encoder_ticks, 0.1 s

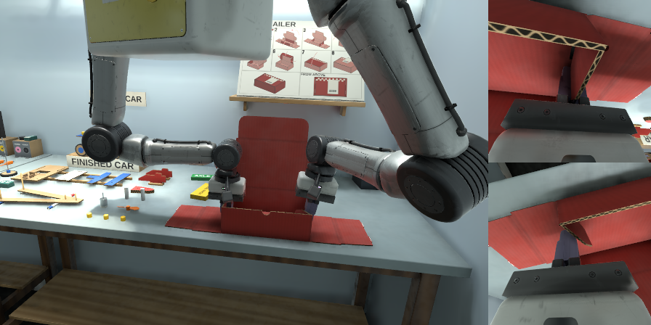R joints 12 36 -56 110 38 -85 25, 301 -152 54, -9 11 -99, -50 85 14, 0. L joints -4 18 -55 109 6 -92 88, 212 54 20, 1 1 -100, -51 86 0, 3. Torso joints 520. Base. Camera -369 -449 395, 76 59 -28, 62 -78 4
2187,2453,1414,3305,2477,1082,2335,0,1997,2252,1420,3291,2113,1002,3047,3,520,0,0,2048

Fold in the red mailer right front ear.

2181,2428,1398,3312,2460,1054,2362,0,1997,2251,1421,3284,2120,1006,3044,0,519,0,0,2048
